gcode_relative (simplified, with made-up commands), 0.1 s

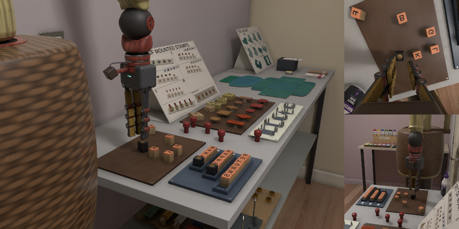R 472 43 69, 0 -1 -100, -24 -97 1, 26. Camera -181 -488 395, 79 52 -32, 55 -83 1

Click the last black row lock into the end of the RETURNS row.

G91 G1 X0.1 Y0.5 Z-0.1 A0.0 B0.1 C-0.1 S26.1
